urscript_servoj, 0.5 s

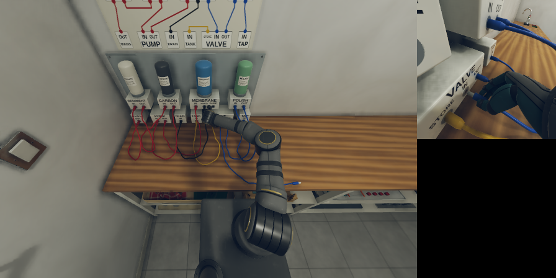R joints 20 81 72 75 64 -84 -19, 642 82 884, 53 16 -84, 2 -98 -17, 9, tips 14 29 104, 19 50 105, 5 52 105. Torso joints 573. Base. Head 0 52. Camera 15 159 1538, 61 0 -79, 0 -100 0
servoj([0.3523, 1.4210, 1.2618, 1.3010, 1.1184, -1.4659, -0.3376])
rq_move(227)
set_thumb([0.014, 0.029, 0.104])
set_index([0.019, 0.050, 0.105])
set_middle([0.005, 0.052, 0.105])
set_torso([0.573])
set_base([0.000, 0.000, 0.0000])
set_head([-0.0008, 0.9091])

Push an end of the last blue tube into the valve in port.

servoj([0.3262, 1.4305, 1.2576, 1.2385, 1.1201, -1.4499, -0.3690])
rq_move(255)
set_thumb([0.014, 0.042, 0.100])
set_index([0.019, 0.044, 0.103])
set_middle([0.005, 0.045, 0.102])
